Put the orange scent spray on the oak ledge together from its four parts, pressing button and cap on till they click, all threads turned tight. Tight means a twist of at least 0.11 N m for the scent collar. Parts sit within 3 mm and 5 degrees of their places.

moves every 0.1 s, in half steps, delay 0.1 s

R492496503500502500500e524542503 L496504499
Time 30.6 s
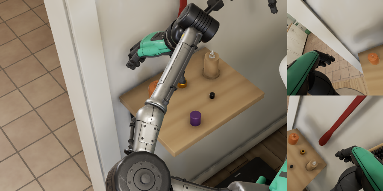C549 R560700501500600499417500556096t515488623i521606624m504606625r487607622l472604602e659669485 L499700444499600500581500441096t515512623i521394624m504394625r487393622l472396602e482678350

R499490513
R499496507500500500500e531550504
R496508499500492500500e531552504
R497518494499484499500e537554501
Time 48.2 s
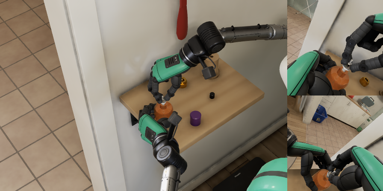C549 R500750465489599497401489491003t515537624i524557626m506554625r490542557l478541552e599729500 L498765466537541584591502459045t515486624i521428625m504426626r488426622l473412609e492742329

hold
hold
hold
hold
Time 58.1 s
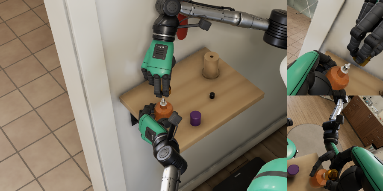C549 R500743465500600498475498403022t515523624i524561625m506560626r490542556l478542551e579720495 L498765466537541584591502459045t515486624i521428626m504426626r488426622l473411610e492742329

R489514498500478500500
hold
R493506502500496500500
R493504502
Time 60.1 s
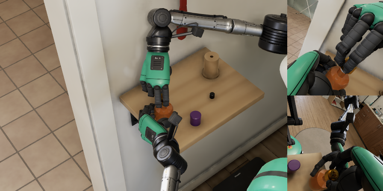C549 R499750463499600497488497401022t515523624i524561625m506560626r490542556l478542551e575721491 L498765466537541584591502459045t515486624i521428626m504426626r488426622l473411609e492742329

R493516502
R493514502
hold
hold
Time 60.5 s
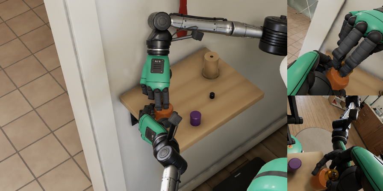C549 R499753463499600497489497401022t515523624i524561625m506560626r490542556l478542551e575723491 L498765466537541584591502459045t515486624i521428626m504426626r488426622l473411609e492742329

hold
R493504502500542500500t501518496i498492498r500501500
R492506503500584500500m499491497 Li500517495l494501500
R493506505500608500500t501519495
R493506505499608501500i498491497m500491496 L496512502
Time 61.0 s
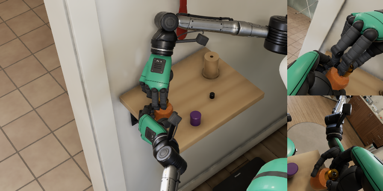C549 R499753463499600498462498407022t515524624i524561625m506561626r490543556l478542550e582725495 L498765466537541584591502459045t515486624i521428626m504426626r488426622l473411609e492742329

R492506503499608501500 Ll495503501
R492506503499608501500
R493508505497610500500
R495508506497610500500
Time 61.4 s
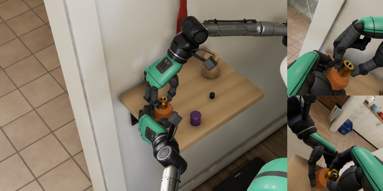C549 R499753464496600500410497457022t515524624i523561625m507561626r490543556l478542550e594727500 L497765466536541583591503459045t515487624i522428625m504426626r488427622l473411609e492742329

R495508506500610500500e510500504
R495508506500610500500
R495508506500610500500
R495508506499610499500
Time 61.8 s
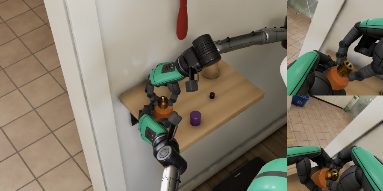C549 R499753465495600502408495540022t515524624i523561625m507561626r490543556l478542550e588728497 L497765466536541584591503459045t515487624i522428625m504426626r488426622l473412609e492742330

R496508507500610497500
R496508504500602497500e448488474
R496508504501568499500e476476494
R496508504503530497500
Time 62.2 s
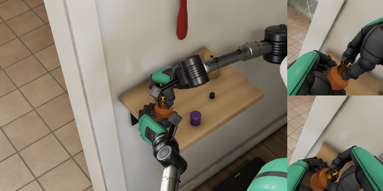C549 R499753465496600503450496587022t515523624i523561625m507560625r490543556l478542550e576728489 L497765466536541584591503459045t515486624i522428625m504426626r488426622l473412609e492742330

hold
hold
hold
R493508502500496497500t501510499i500496499m499496499
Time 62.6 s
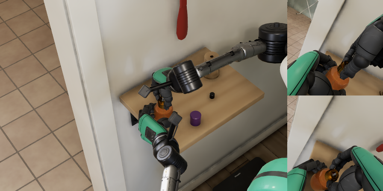C549 R499753465497600505462495592022t515523624i523561625m507560625r490543556l478542550e573726488 L497765466536541584591503459045t515486624i522428625m504426626r488426622l473412609e492742330

R494506500500492497500t500501500i500499500m500499500e532488530
R494506500500482497500t500499500i500501500m500501500e540478539
R494508500500468497500t500499500i499502500m501502500
R493506499499436499500t500499500i500502500m500503500
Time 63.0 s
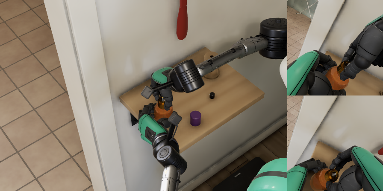C549 R499753465497600505454494589026t515521625i523562625m507561626r490543556l478542550e574724490 L497765466536541584591503459044t515487624i522428625m504426626r488427622l473412609e492742330

R492504500499404499500t500498500i500503500m500503500
R493502499499384499500t500497499i500507500m500508499r500498503l500498503
R494502497500380500500t500498500r500497504l500499503
R494502497500380500500t500501500i500504500m500505500r500498507l501498505
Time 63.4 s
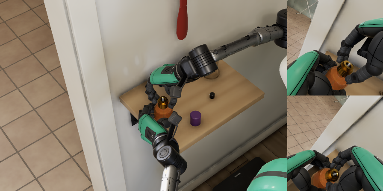C549 R499753465497600502409496542034t515519624i523568625m507568625r490542558l478541552e586723498 L497765466536541584591503459044t515487624i522428625m504426626r488427622l473412609e492742329

R493500499500384500500t500503500l501499503
R493500499499386501500t500504500r500499503
R493500499497388500500t500503500r500500502l500500502
R494502500497386500500r500500502
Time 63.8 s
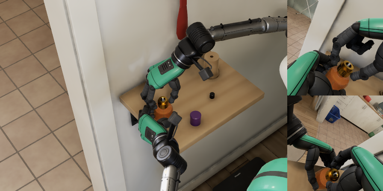C549 R499754464497600500410498456034t515522624i523570625m507571625r490540564l478540556e595721502 L497765466536541584591503459044t515487624i522428625m504426626r488427622l473412609e492742329

R493500499497384500500r500500502l500500502
R496502499497380500500t500501500l500500502e455496481
R496502499497380500500r500500501
R496500499497412500500
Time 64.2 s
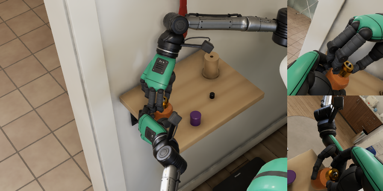C549 R499753464498600498469498405033t515522624i523570625m507571625r490540566l478540559e581720495 L497765466536541583591503459044t515487624i522428625m504426626r488427622l473412609e492742329

R493502499497456500500
R493502502499488499500
hold
Rt500502500
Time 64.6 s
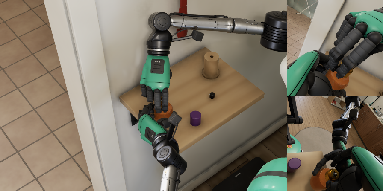C549 R499753463499600497488497401034t515522625i523570625m507571625r490540566l478540559e576720492 L497765466536541584591503459044t515487624i522428625m504426626r488427622l473412609e492742329

Rt500501500i501496500m500496500
R493504502500504500500i501495500m500495500
R493504502500510500500i500495500m500494500
R494504500500520500500i500495500m500494500
R494504500500538500500i500495500m500494500
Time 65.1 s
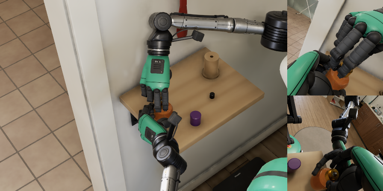C549 R499753463499600497485497401029t515522625i524565625m507566626r490540566l478540559e577720493 L497765466536541584591503459044t515487624i522428625m504426626r488427622l473412609e492742329

R493506502500572500500i500495500m500494500e591508549
R492506503499600499500t500503500i500499500m499499500
R493506505497614500500t501510498i499497499m499497498r500500499l501500500
R493506505499616501500t502517497i498494498m499494497r500500497l501500498
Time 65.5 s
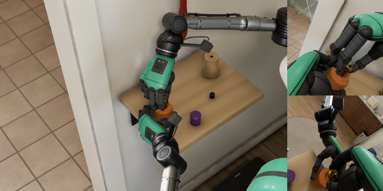C549 R499753463498600498444498417025t514521625i524561626m507561626r490540566l478540559e587721499 L497765466536541584591503459044t515487624i522428625m504426626r488427622l473412609e492742329

R494506503499612501500t502519495i498491497m500491496
R494504503499610501500r500500497l501500497e552502515
R494506503499614501500t502519495i499489496m500490496r500500497
R493506505500618500500r500500497l500500498
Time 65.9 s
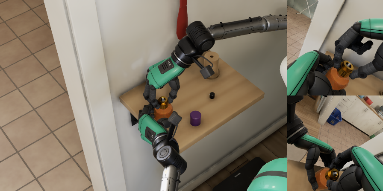C549 R499753464496600500402496480022t515525624i524562626m506561625r490540563l479540557e596721502 L497765466536541583591503459044t515487624i522428625m504426626r488427622l473412609e492742329

R493506505499620499500r500500497l500500498
R496506504499622499500
R496506504500622500500i497491497m499491496r500501497l500501498e438508467
R497506503501616499500e436490466
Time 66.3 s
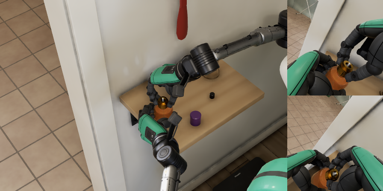C549 R499753465496600502418496557022t515524624i525561625m507561625r490540560l479540554e585724497 L497765466536541583591503459044t515487624i522428625m504426626r488427622l473412609e492742329

R496506502501580499500e462482482
R496504502501538496500r500501499l500501498
hold
R496506502500500497500
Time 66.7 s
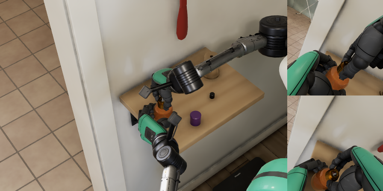C549 R499753465497600504462495592022t515524624i523561625m506560625r490541557l478541552e573722490 L497765466536541584591503459044t515487624i522428625m504426626r488427622l473412610e492742330

Rt501519495i499490497r499501499
hold
Rt500511498i499494498m500495498
R494504500500496500500t500501500i499500500m500499500r501499501e531490526
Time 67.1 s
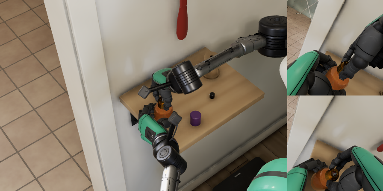C549 R499753465498600504462495592022t515524624i524561625m506560625r490542556l478542551e573722490 L497765466536541584591503459044t515487624i522428625m504426626r488427622l473412609e492742329

R494504500500488500500t500499500i499501500m500501500e538480532
R494504500500478500500t500499500i500502500m500502500
R492504500499456499500t500498500i500502500m500502500e563484547
R490504499500422497500t500498500i500502500m500503500
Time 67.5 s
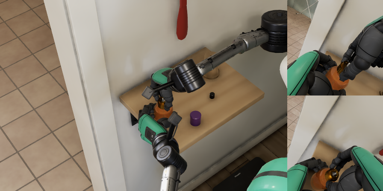C549 R499753465497600504452495588026t515522625i524563626m506562625r491541557l478542551e574719492 L497765466536541584591503459044t515487624i522428625m504426626r488427622l473412609e492742329

R492502500500394500500t500497500i500507500m500508500r500499502l500499501
R494502497500382500500r499500504l500498505
R494502497499380501500t500500499r499499503l500499504 Lt501471493i498517495
R494500497499384501500t500503500r499501504
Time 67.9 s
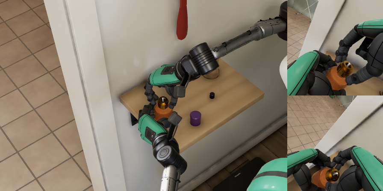C549 R499754464497600503406497535036t515519625i524570626m506570626r490540560l478540554e588717500 L497765466536541583591503459044t515486624i522428625m504426626r488427622l473412609e492742329

R493500499499388501500t500504500r500500504l500500502
R493500499499392501500r500500504
R493500499499394501500r500500502
R494500500497392500500r500500502l501500502
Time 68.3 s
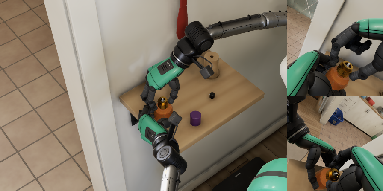C549 R499754464497600500408498460034t515522625i524571626m506571626r490540565l478540557e595717503 L497765466536541584591503459044t515487624i520428625m504426626r488427621l473412609e492742329

R494502500497388500500
R494502500497384500500
R496502499497384500500l500500501e441494473
R494500497497416500500l500499501
